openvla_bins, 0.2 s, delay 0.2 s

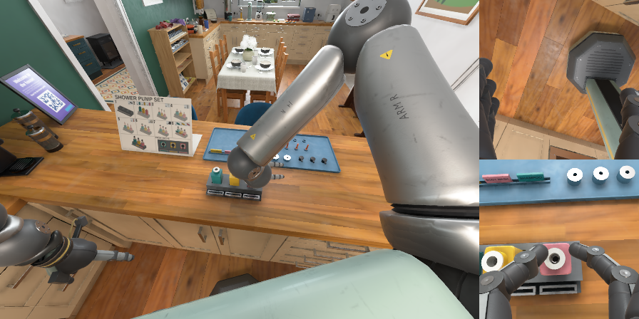R 65 38 640, 9 1 100, 99 6 -9, 21, tips 0 -21 144, 23 99 132, 0 18 146, -23 103 129. L -405 305 465, 0 67 75, 98 -16 15, 126, tips 0 76 145, 23 -74 147, 0 -74 147, -23 -74 147. Base. Camera 1589, 0 -67 -75

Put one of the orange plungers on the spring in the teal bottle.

158 114 150 119 131 132 41 128 129 129 128 128 128 128 127 129 128 129 127 128 128 128 128 128 128 255 128 128 128 128 128 128 128 128 128 128 128 128 128 128 128
